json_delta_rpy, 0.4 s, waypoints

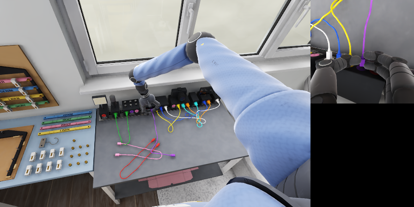R 822 -171 53, -10 -27 -96, 1 96 -27, 5, tips 0 -14 157, 15 12 158, -15 15 160. Base. Head -16 49. Camera 132 41 961, 63 -21 -75, -28 -96 4

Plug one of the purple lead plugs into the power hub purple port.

{"arm": {"position": {"x": 9.3, "y": -1.5, "z": 0.3}, "rotation": {"roll": 0.0, "pitch": -0.1, "yaw": 0.0}, "grip": 0.00, "thumb": {"thumb_x": 0.0, "thumb_y": 15.8, "thumb_z": -9.7}, "index": {"index_x": 0.0, "index_y": -12.3, "index_z": -7.0}, "middle": {"middle_x": 0.0, "middle_y": -16.6, "middle_z": -9.0}}, "base": {"forward": 0.1, "left": 0.0, "turn_left": 0.0}}
